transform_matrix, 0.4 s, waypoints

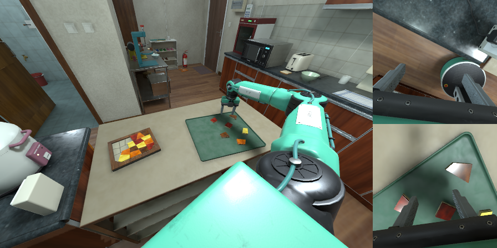R 511 -723 887, -1 0 -100, -71 -70 1, 66. L 498 463 1057, 0 0 -100, 0 -100 0, 110. Base. Head -37 42. Camera 120 -52 1429, 59 -45 -67, -61 -79 0
right matrix: 0.702 -0.712 -0.010 0.511 -0.712 -0.702 -0.005 -0.723 -0.003 0.010 -1.000 0.887; gripper: 0.066
left matrix: 1.000 0.002 -0.001 0.498 0.002 -1.000 -0.001 0.463 -0.001 0.001 -1.000 1.057; gripper: 0.110
base: 0.000 0.000 0.000
head: -0.654 0.736

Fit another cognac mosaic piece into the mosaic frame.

right matrix: 0.529 -0.848 -0.011 0.494 -0.848 -0.529 -0.010 -0.786 0.002 0.015 -1.000 0.873
left matrix: 1.000 0.001 0.000 0.498 0.001 -1.000 -0.001 0.463 0.000 0.001 -1.000 1.057
